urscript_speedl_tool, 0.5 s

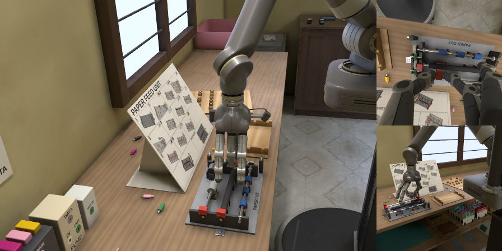R 97 585 899, -1 100 -4, -19 -4 -98, 11, tips 0 -19 176, 30 97 176, 0 15 178, -30 95 176. Base. Camera 686, -3 46 89, 100 6 0

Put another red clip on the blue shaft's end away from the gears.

speedl(in_tool([0.053, 0.283, 0.019, 0.00, -0.01, 0.10]), a=5)
rq_move(255)
set_thumb([0.000, 0.000, 0.000])
set_index([0.000, 0.000, 0.000])
set_middle([0.000, 0.000, 0.000])
set_ring([0.000, 0.000, 0.000])
set_base([0.000, 0.000, 0.000])
